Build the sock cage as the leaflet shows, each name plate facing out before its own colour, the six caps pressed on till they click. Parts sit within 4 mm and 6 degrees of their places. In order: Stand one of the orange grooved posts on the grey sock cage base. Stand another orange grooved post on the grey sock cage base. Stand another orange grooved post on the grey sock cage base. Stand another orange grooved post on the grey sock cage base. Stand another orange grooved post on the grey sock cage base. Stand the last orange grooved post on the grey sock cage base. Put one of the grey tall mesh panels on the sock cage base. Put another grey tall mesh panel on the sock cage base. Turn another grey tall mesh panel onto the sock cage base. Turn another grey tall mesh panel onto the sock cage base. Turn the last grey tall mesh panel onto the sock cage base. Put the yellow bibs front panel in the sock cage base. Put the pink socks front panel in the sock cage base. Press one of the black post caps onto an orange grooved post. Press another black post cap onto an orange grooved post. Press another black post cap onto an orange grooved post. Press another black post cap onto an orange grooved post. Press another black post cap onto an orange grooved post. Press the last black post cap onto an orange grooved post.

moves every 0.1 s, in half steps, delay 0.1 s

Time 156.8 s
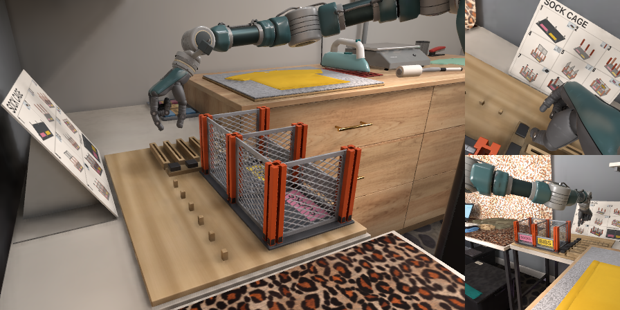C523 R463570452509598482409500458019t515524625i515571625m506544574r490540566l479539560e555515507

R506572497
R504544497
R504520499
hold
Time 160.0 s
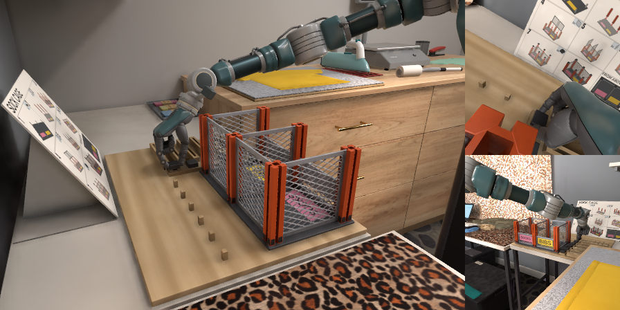C523 R464587450508598482409500458010t515530624i515566625m506544568r490540561l479539554e556520501

R505406503m500500497r500501497l500500498e491456536
R505396503e490456530
R502394502e493458521
R502392502i506468486m500501498r499501499l500501499
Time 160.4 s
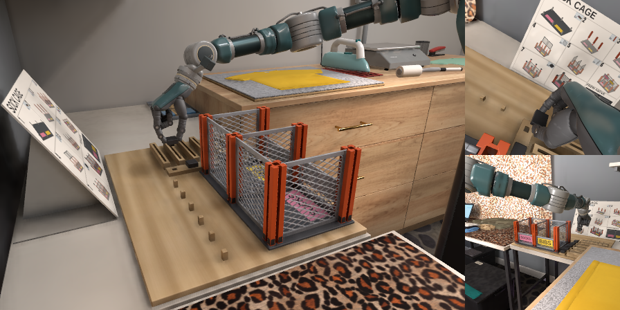C523 R464567451508598482409499458010t515530624i515566625m506544565r491540558l479540552e555511509

R511398490
R526410470
R543436448r500501499l500501499
R557468428
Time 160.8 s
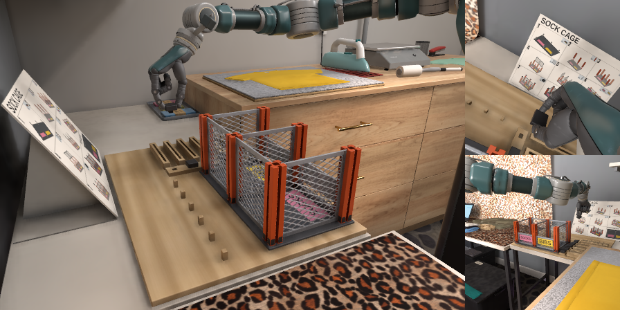C523 R467546447508598482409499458010t515530624i515566625m506545563r490541557l479541552e554504513

R563492417
R565498412r500502499e496500484
R565500414e493498479
R565498414
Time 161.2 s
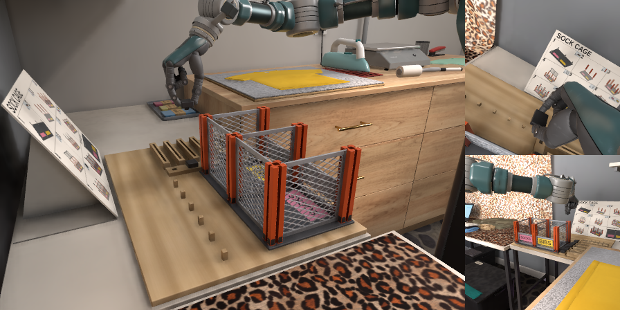C523 R480544429508598482409499458010t515530624i515566625m506545563r490543556l478542551e553504510

R565498414
R565498414
R565500414
R565500414
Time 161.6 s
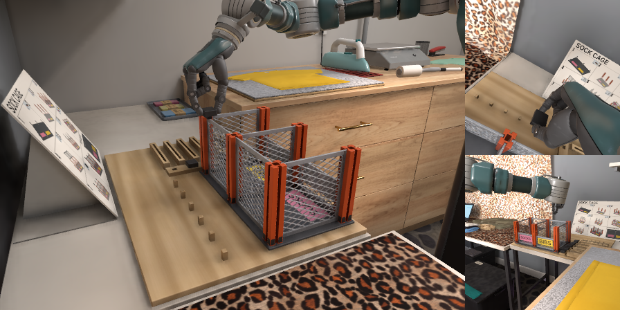C523 R494544410508598481409499458010t515530624i515566625m506545563r490543555l478542551e552506502

R565498414e493502447
R565498416e494500442
R565498416e498504442
R563500419e499504436
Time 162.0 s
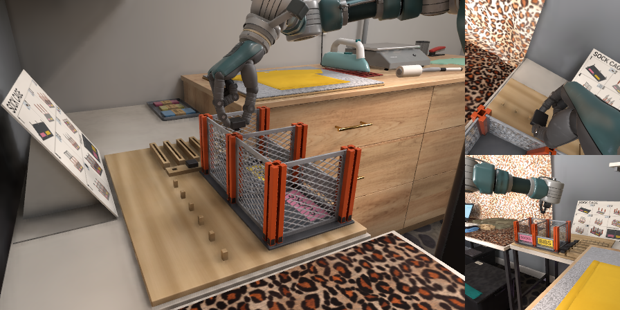C523 R507544392508598481409499458010t515530624i515566625m506545563r490543555l478542551e551507489

R556502426
R546508439
R534518457
R521528477
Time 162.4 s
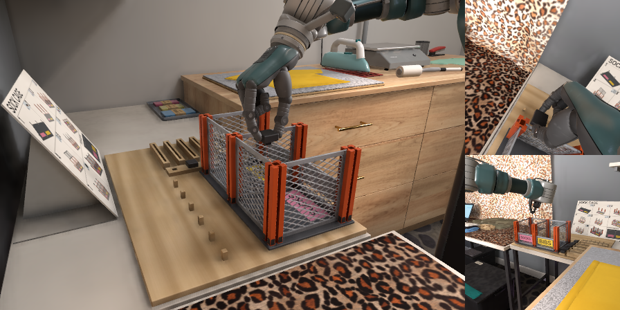C523 R518546377508598481409499458010t515530624i515566625m506545563r490543555l478542551e552508478

R511524488
hold
hold
hold
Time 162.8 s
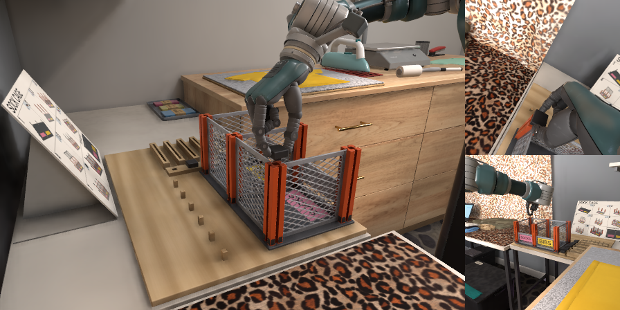C523 R520550375508598481409500458010t515530624i515566625m506545563r490543555l478542551e552510477

hold
R502500500
hold
hold
R502500500
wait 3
R504500499502500500500
R504504499504500501500
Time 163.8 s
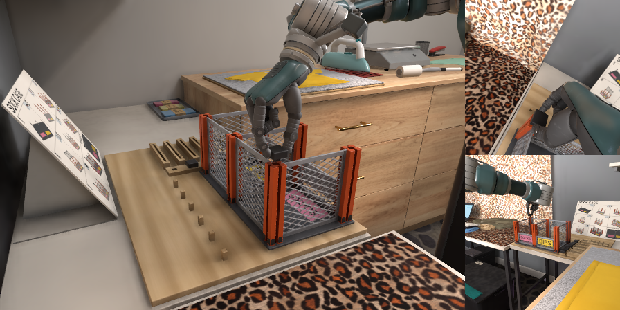C523 R520550375508598482409500458010t515530624i515566625m506545563r490543555l478542551e552510477

R504508499504500501500
R502510500
R502510500
R504510499
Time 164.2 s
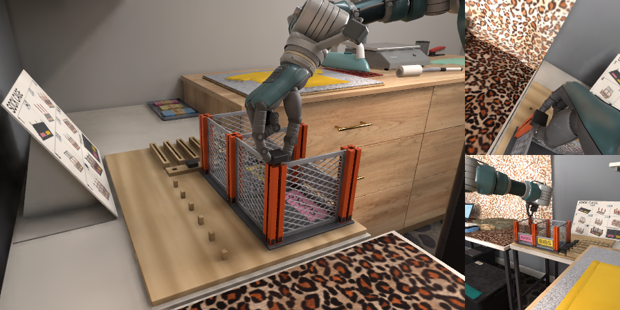C523 R520553375508598484409500458010t515530624i515566625m506545563r490543555l478542551e552511476

R504510499
R504510499
R504514499
R504518499
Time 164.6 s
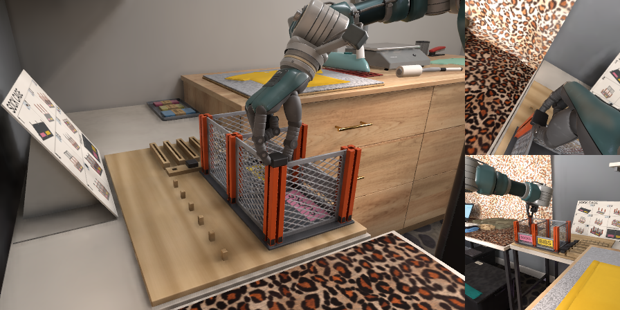C523 R520554374507598483409499458010t516530624i515566625m506545563r490543555l478542551e553512476

R502522502
R502526502
R504530501
R504536501
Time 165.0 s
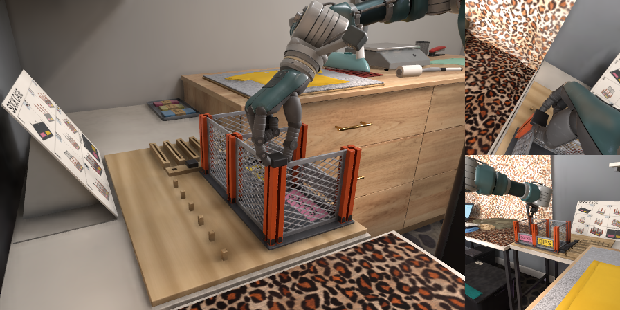C523 R520554374507598482409499458010t516530624i515566625m506545563r490543555l478542551e553512476

R500500498500500500500
R502498500502500500500
hold
hold
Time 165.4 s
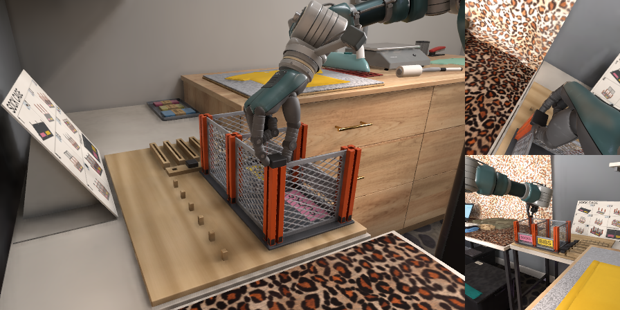C523 R519554374507598483409499458011t516530624i515566625m506545563r490543555l478542551e553512476

hold
R504502501
Rt503531487i505471488
R505500503502500500500t501516496i502485496
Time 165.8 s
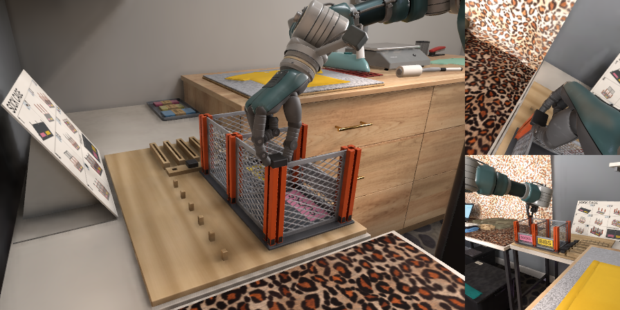C523 R520554374507598483409499458011t516530624i515566625m506545563r490543555l478542551e553512476

Rt500499500i501500500
R502498502502500498500i500501500
R502496502t500499500i500502500
R502486502t500499500i500501500
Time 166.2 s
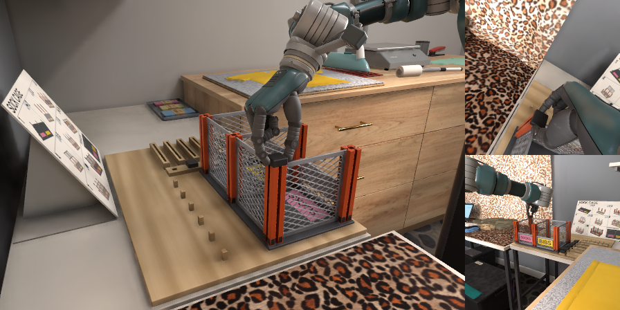C523 R520554375508598484409500458014t516527624i515568625m506545563r490543555l478542551e553512476

R502472502t500497500i500502500
R491464521i500502500
R473466554t500496500m500499504r500499502l500499501
R458476578i500499500m500499507r500498506l500498505e493486568
